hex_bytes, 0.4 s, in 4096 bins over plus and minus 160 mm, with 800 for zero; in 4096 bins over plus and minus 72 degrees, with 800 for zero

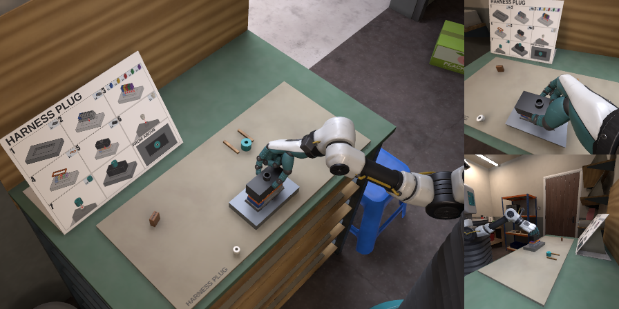R 99 1138 773, -39 82 -41, -71 1 70, 26, tips 14 18 124, 14 73 125, 6 45 63, -10 43 56, -22 42 51. Base. Camera 1247, 1 80 60, 100 -1 0

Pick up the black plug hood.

7C17FA85E800800800E39800800800800800800800800800800800800800800800800800800
